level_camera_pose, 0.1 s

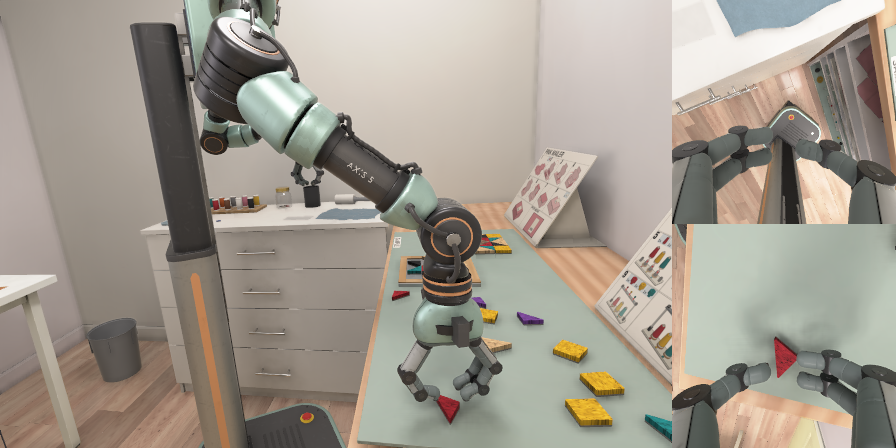R 123 360 445, 0 100 0, 99 0 15, 24, tips 0 -21 130, 12 20 131, -12 20 131. L -112 179 1359, 1 100 0, 81 -1 -58, 22, tips 0 20 130, 12 -19 131, -12 -19 130. Base. Camera 390, -2 24 97, 100 8 0
R531590361500600500599500515024t500500500i500500500m500500500 L472545590501600500581499442022t500500500i500500500m500500500 B500500500

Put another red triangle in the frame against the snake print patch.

R531590362i500501500m500500501
